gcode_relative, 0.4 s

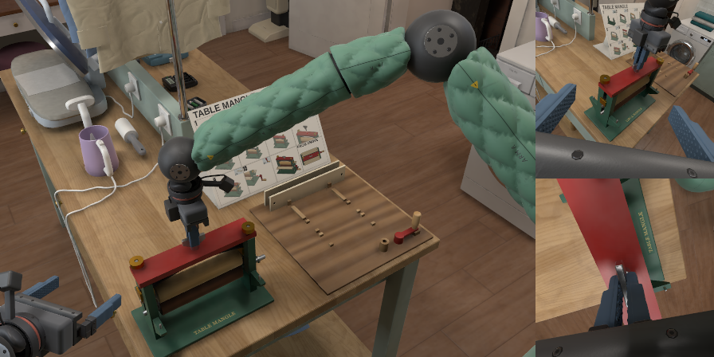R 752 213 240, -1 0 -100, -99 16 1, 7. L 630 471 365, 53 -76 -37, -82 -58 0, 110. Base. Camera 1 536 1032, 64 -45 -62, -58 -81 -1

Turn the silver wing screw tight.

T1 G91 G1 X-0.2 Y0.0 Z-0.2 A0.0 B0.0 C0.0 S47.1
T2 G91 G1 X0.1 Y-0.3 Z0.1
